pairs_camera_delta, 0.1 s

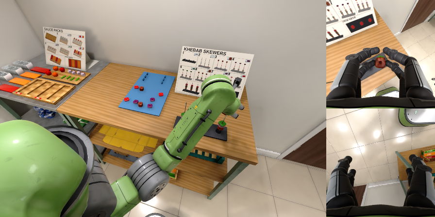R 546 502 527, 0 70 72, -88 -34 33, 126, tips 18 -74 147, 18 74 147, -18 74 147, -18 -74 147. L 272 -6 583, 51 14 85, 69 52 -51, 6, tips 18 12 145, 18 -10 144, -18 -19 146, -18 18 146. Base. Head 29 46. Camera 1487, 0 -70 -72

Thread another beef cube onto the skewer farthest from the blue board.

R: position x=+0 y=+0 z=+0 rotation rx=+0.0 ry=+0.0 rz=+0.0 index index_x=+0 index_y=+0 index_z=+0 middle middle_x=+0 middle_y=+0 middle_z=+0 | L: position x=+13 y=-8 z=+8 grip=-1 thumb thumb_x=+0 thumb_y=+0 thumb_z=+0 index index_x=+0 index_y=+0 index_z=+0 middle middle_x=+0 middle_y=+8 middle_z=-2 ring ring_x=+0 ring_y=-8 ring_z=-2 | base forward=+0 left=+0 turn_left=+0.0 | head pan=-0.1 tilt=+0.0
